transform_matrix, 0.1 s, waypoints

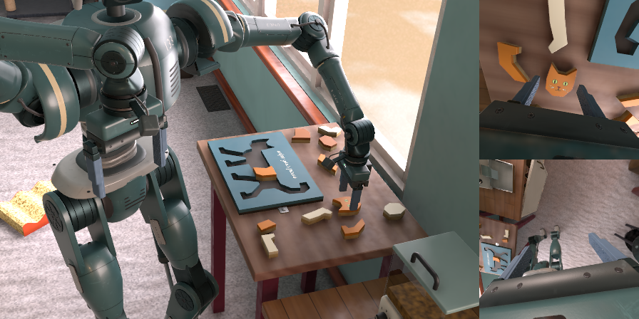R 386 -250 494, 0 0 -100, 0 -100 0, 110. L 367 468 48, -1 0 -100, -82 57 1, 73. Base. Camera 1052 -715 1070, -56 61 -56, 72 69 3
right matrix: 1.000 0.000 0.000 0.386 0.000 -1.000 0.001 -0.250 0.000 -0.001 -1.000 0.494; gripper: 0.110
left matrix: -0.566 -0.824 -0.014 0.367 -0.824 0.566 0.002 0.468 0.006 0.013 -1.000 0.048; gripper: 0.073
base: 0.000 0.000 0.000

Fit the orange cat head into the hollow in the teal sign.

right matrix: 1.000 0.000 0.000 0.386 0.000 -1.000 0.000 -0.250 0.000 0.000 -1.000 0.494
left matrix: -0.565 -0.825 -0.014 0.366 -0.825 0.565 0.002 0.471 0.006 0.013 -1.000 0.033
